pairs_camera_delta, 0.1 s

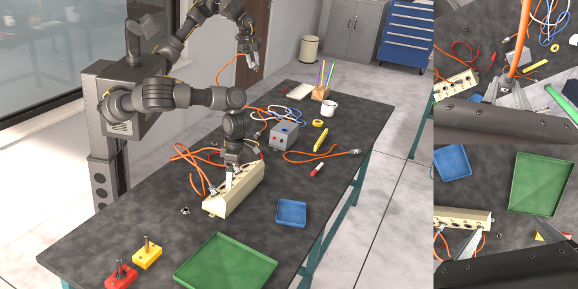R 54 108 1397, -5 86 51, -22 49 -84, 110. L 181 -390 1941, 23 86 45, 90 -37 24, 28. Base. Camera 1091, 4 -86 -51

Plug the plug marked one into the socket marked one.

R: position x=+0 y=+0 z=+0 | L: position x=+0 y=+0 z=+0 rotation rx=+0.2 ry=+0.0 rz=+0.1 grip=-28
